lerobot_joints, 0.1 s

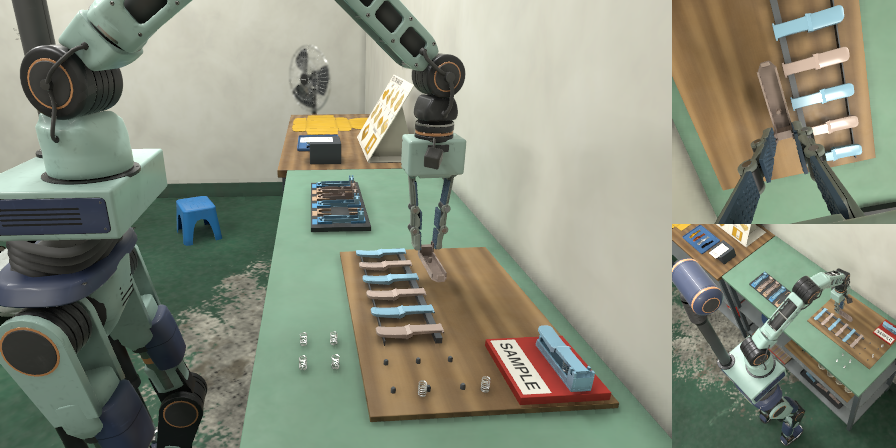R joints 13 49 18 85 -18 48 -80, 601 -9 89, 1 0 -100, -100 -3 -1, 25. Torso joints 439. Base. Camera 394 -793 435, 5 93 -38, 100 -5 0
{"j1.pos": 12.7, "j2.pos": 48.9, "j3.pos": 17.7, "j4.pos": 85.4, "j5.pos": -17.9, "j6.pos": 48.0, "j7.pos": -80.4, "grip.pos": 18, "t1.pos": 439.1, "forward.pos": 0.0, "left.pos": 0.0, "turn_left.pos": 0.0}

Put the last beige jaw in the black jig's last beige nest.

{"j1.pos": 6.5, "j2.pos": 46.4, "j3.pos": 15.0, "j4.pos": 88.3, "j5.pos": -15.0, "j6.pos": 46.9, "j7.pos": -65.9, "grip.pos": 0, "t1.pos": 439.0, "forward.pos": -0.1, "left.pos": 0.1, "turn_left.pos": 0.0}
